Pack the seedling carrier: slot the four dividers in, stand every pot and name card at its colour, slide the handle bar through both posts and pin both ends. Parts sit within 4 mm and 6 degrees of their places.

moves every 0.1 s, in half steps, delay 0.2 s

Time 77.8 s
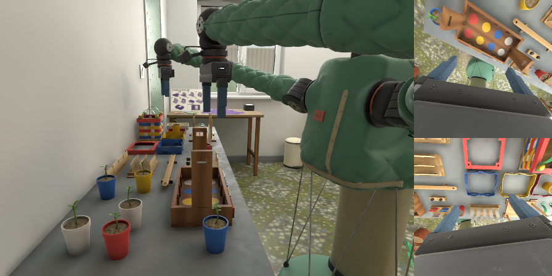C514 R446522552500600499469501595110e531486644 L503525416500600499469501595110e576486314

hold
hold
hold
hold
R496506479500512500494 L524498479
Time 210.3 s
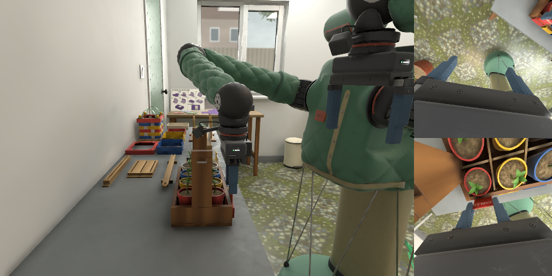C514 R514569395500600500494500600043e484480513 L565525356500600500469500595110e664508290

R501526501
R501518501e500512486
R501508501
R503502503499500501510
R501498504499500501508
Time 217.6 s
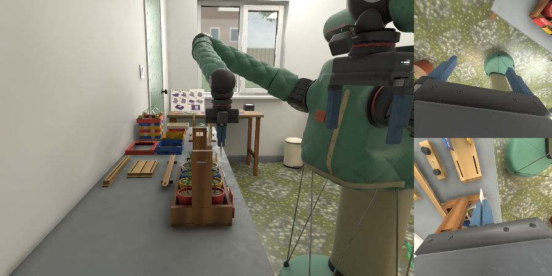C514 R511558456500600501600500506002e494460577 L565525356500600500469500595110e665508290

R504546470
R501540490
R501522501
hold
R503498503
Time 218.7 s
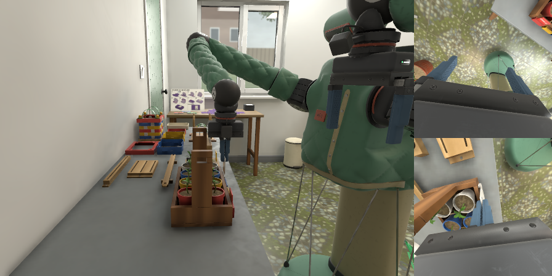C514 R513567444500600500600500505002e489462558 L565525356500600500469500595110e665508290

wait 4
R497498503
R493498504
R494498503
hold
R501502501
R501504501
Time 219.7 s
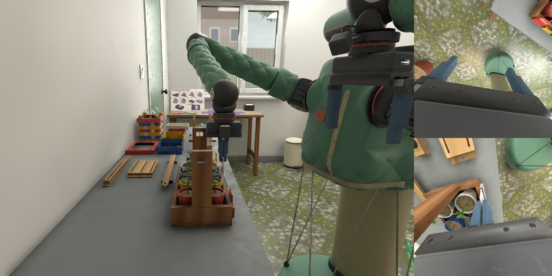C514 R511567445500600500600500505002e489463559 L565525356500600500469500595110e664508290

R500504503
R500502503
R500502503
R500502503
R501502501
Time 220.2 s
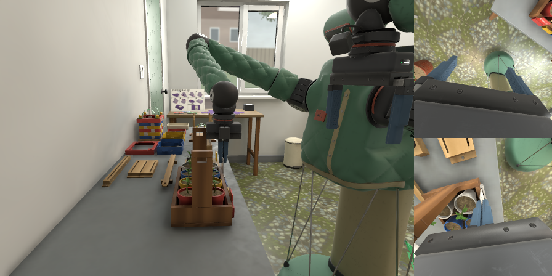C514 R511569445500600500600500505002e488464559 L565525356500600500469500595110e664508290

hold
hold
hold
R501508504
R501520504
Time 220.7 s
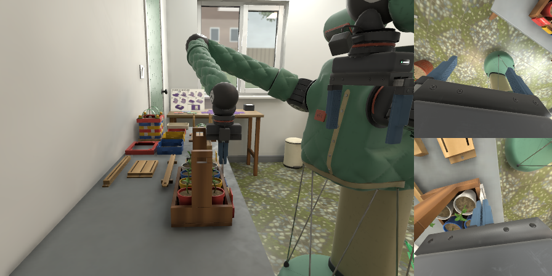C514 R511569444500600500600500505002e488464558 L565525356500600500469500595110e664508290

R500524503
R501518501e493512484
R501510501e497506486
R501504501500500500510
R501500501500500500507
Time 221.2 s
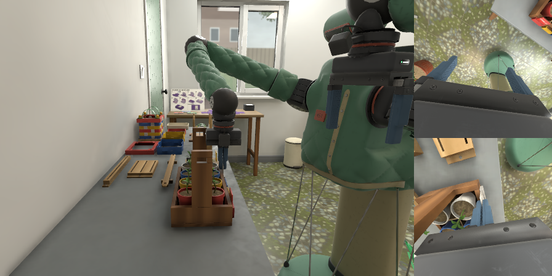C514 R511574445500600500600500505002e487466557 L565525356500600500469500595110e664508290

hold
hold
hold
hold
hold
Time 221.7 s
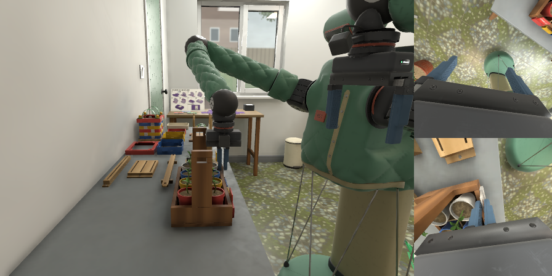C514 R511575445500600500600500505007e487466557 L565525356500600500469500595110e664508290

hold
hold
hold
R503474503
R503450503500500500505
R503422508
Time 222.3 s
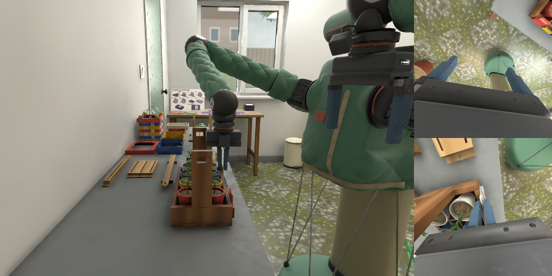C514 R511575444500600500600500505007e487466556 L565525356500600500469500595110e664508290

R500410520e521464535
R497420548e526472562
R495440579e529486588
R492474602e526510605
R492498608500500500503e525522606
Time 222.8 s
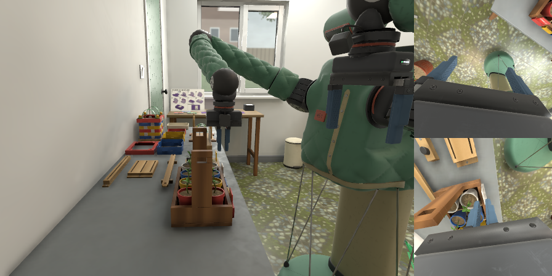C514 R511557449500600500600500505012e492458566 L565525356500600500469500595110e664508290

R492512610e526532605
R494514609e530536606
R492518608e534540604
R495524602e536546597
R493542589e527550580
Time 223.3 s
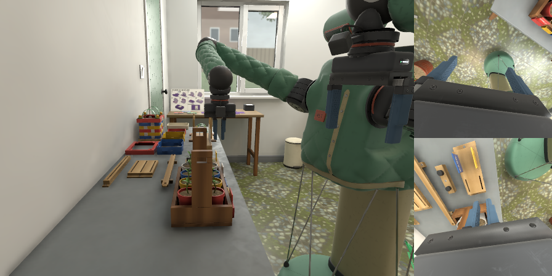C514 R509556476500600499600500505015e501463596 L565525356500600500469500595110e665508290

R496558566e513548552
R499554535
R500540514
R500520503
R501508501
